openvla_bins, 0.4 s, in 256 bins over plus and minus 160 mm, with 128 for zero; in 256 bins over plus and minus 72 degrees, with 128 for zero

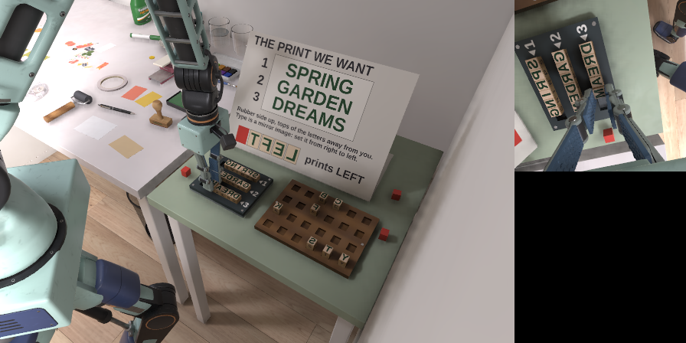R -107 18 865, 1 71 71, -55 59 -58, 17. Base. Camera 673, -1 -70 -71

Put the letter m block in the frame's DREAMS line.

129 131 131 128 128 128 0 128 128 128
